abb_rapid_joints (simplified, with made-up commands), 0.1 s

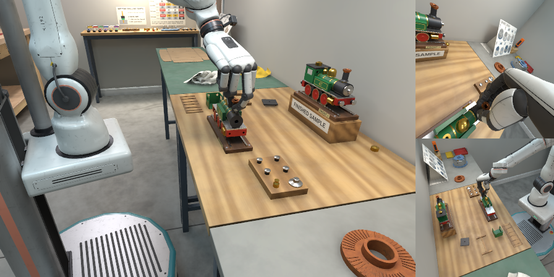R joints 16 -10 122 -57 64 64, 473 -225 984, 1 0 -100, 23 -97 0, 5, tips 21 53 176, 34 78 178, 9 80 178, -15 60 80, -31 60 72. Torso joints 422. Base. Camera 89 -829 1260, 39 79 -48, 90 -44 1
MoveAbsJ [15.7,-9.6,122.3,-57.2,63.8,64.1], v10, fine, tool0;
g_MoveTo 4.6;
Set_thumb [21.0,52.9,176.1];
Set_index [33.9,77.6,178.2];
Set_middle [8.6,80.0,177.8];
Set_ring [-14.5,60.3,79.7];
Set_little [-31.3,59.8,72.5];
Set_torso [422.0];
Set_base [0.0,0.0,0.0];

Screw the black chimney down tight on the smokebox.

MoveAbsJ [12.1,-1.2,113.7,-63.8,84.0,77.9], v400, fine, tool0;
g_MoveTo 0.0;
Set_thumb [23.7,72.0,169.3];
Set_index [31.3,67.5,174.4];
Set_middle [7.9,70.0,172.7];
Set_ring [-14.8,60.8,79.2];
Set_little [-30.8,59.7,72.5];
Set_base [0.1,0.1,0.0];
